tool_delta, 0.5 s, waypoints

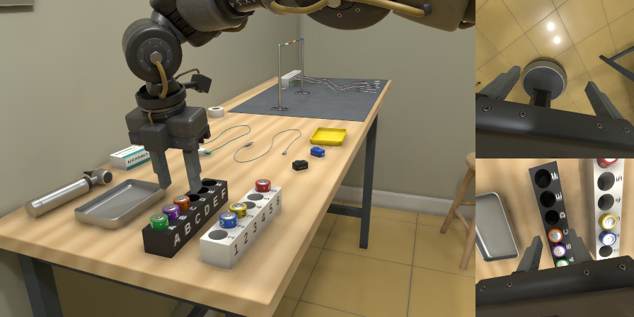R -102 261 602, 7 99 16, 92 0 -39, 44. L 106 124 -127, 0 100 0, -36 0 93, 110. Camera 342, -2 35 94, 100 4 0

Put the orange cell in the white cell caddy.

R495500526500500500500 L500500500
